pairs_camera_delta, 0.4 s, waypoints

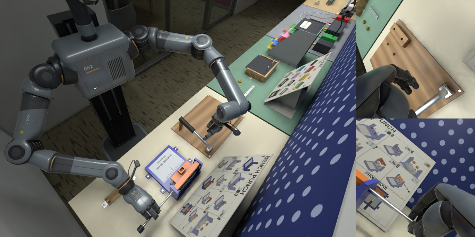R -92 361 692, 34 79 51, 67 17 -72, 2, tips 17 38 123, 24 56 125, 6 56 124, -13 42 57. L 153 81 893, -54 66 52, -46 29 -84, 66, tips 17 -6 124, 27 -88 125, 6 -88 125, -13 -40 67. Base. Camera 874, 4 -59 -80

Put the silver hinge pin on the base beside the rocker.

R: position x=+16 y=-14 z=+11 grip=-2 thumb thumb_x=+3 thumb_y=+22 thumb_z=-10 index index_x=-1 index_y=-13 index_z=-5 middle middle_x=+0 middle_y=-10 middle_z=-5 ring ring_x=+0 ring_y=+0 ring_z=-1 | L: position x=+0 y=+0 z=+0 grip=+1 thumb thumb_x=+0 thumb_y=+0 thumb_z=+0 index index_x=+0 index_y=+0 index_z=+0 middle middle_x=+0 middle_y=+0 middle_z=+0 ring ring_x=+0 ring_y=+0 ring_z=+0
